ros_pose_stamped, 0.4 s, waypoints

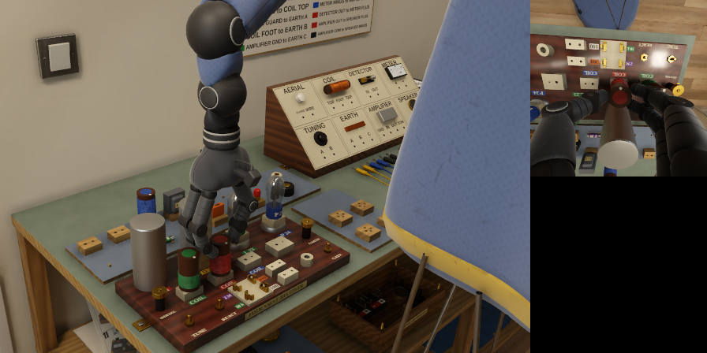R 520 108 109, -3 3 -100, 1 100 3, 33, tips 0 -29 176, 15 29 178, -15 25 177. Base. Camera -166 665 670, 65 -62 -44, -68 -73 4
pose: {position: {x: 0.5199, y: 0.1083, z: 0.1086}, orientation: {x: -0.002, y: -1.000, z: -0.013, w: 0.013}}
gripper: {position: 0.0335}
thumb: {thumb_x: 0.0000, thumb_y: -0.0290, thumb_z: 0.1756}
index: {index_x: 0.0152, index_y: 0.0288, index_z: 0.1778}
middle: {middle_x: -0.0152, middle_y: 0.0252, middle_z: 0.1774}
base: {forward: 0.0000, left: 0.0000, turn_left: 0.000}

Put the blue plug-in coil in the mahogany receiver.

pose: {position: {x: 0.5370, y: 0.1074, z: 0.1679}, orientation: {x: -0.002, y: -1.000, z: -0.013, w: 0.013}}
gripper: {position: 0.0395}
thumb: {thumb_x: 0.0000, thumb_y: -0.0318, thumb_z: 0.1766}
index: {index_x: 0.0152, index_y: 0.0308, index_z: 0.1778}
middle: {middle_x: -0.0152, middle_y: 0.0302, middle_z: 0.1774}
